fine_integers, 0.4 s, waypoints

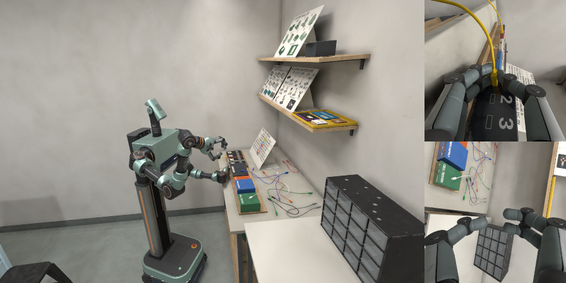R 603 -155 1339, 46 73 -51, 33 40 86, 21, tips 0 -19 129, 12 19 131, -12 19 131. L 359 495 868, -15 98 -15, 10 16 98, 2, tips 0 9 145, 12 -10 147, -12 -10 147. Base. Camera 1019 -1139 1800, -41 84 -35, 91 41 -8
60340,-15527,133859,7834,24170,13963,2106,0,-1945,12942,1151,1878,13086,-1151,1864,13069,35941,49512,86782,306,-22493,-19187,184,0,868,14508,1151,-1016,14709,-1152,-1034,14716,0,0,0

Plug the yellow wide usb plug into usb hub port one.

59902,-15594,133430,7771,24329,14033,2400,0,-2145,12942,1151,1978,13086,-1151,1964,13069,36000,49327,86775,366,-22843,-18880,280,0,1371,14504,1151,-1323,14610,-1151,-1342,14616,-33,-18,10
